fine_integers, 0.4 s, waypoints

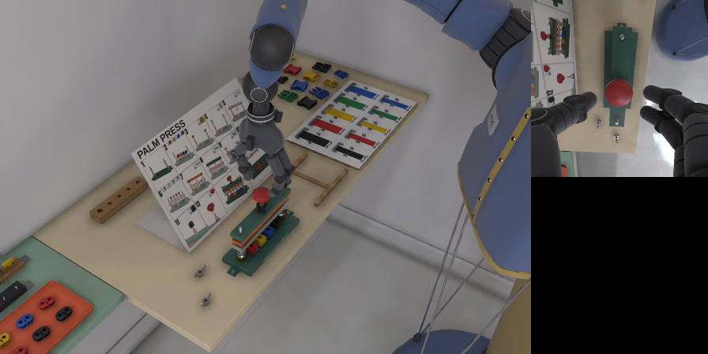R 651 -76 216, -1 0 -100, -84 54 0, 60, tips 0 -42 177, 15 41 178, -15 40 178. Camera 604 997 1156, 3 -76 -65, -100 -3 0
65109,-7621,21639,15024,-27522,-36,5982,0,-4174,17652,1517,4092,17849,-1517,4024,17817

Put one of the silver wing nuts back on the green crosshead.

65052,-7607,21666,15175,-27418,-31,14905,0,-9076,17764,1517,8931,17898,-1517,8556,17952
